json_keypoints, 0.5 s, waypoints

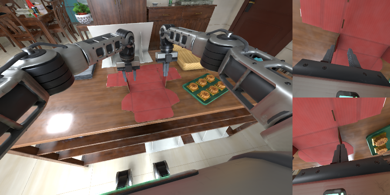R 558 -223 85, -30 1 -96, -2 -100 0, 1. L 560 -13 82, 2 2 -100, -2 -100 -2, 41. Base. Head -12 50. Camera 109 -14 440, 63 -13 -76, -20 -98 0
{"right": {"points": [593.8, -223.6, 199.6, 558.6, -212.6, 84.9, 558.1, -233.3, 84.9]}, "left": {"points": [557.5, -15.3, 201.8, 559.7, -43.3, 81.1, 560.9, 18.0, 82.5]}, "base": [0.0, 0.0, 0.000], "head": [-0.202, 0.878]}

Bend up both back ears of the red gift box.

{"right": {"points": [596.1, -224.8, 176.2, 559.5, -213.4, 62.0, 559.1, -233.9, 61.9]}, "left": {"points": [550.5, 20.4, 188.4, 557.2, -16.8, 70.6, 558.5, 43.5, 67.1]}, "head": [-0.200, 0.878]}
